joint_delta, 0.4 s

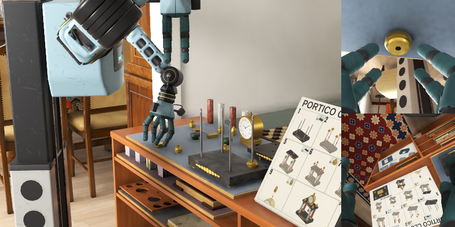R joints 128 73 -85 136 129 -109 -19, 269 -230 424, 0 0 -100, 0 100 0, 112, tips 19 -66 131, 19 66 131, -19 66 131, -19 -66 131. L joints 58 100 -107 121 -92 57 -36, 188 376 40, -27 -22 -94, 62 -79 0, 45, tips 18 31 131, 19 -31 131, -19 -31 131, -19 30 131. Torso joints 752. Base. Camera 276 -1463 603, -2 97 -25, 100 1 -2

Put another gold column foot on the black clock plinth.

Ri500500500m500500500 L495492495495495489503498t500497500i500503500m500503500r500497500 B500500500
